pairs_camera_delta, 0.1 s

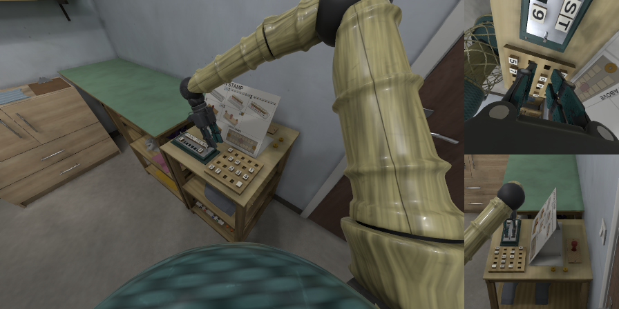R -78 -60 698, 33 82 47, 61 -57 56, 29. Head -5 46. Camera 565, 0 -70 -71

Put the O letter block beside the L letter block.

position x=+47 y=+17 z=-17 rotation rx=+0.0 ry=+0.4 rz=-0.3
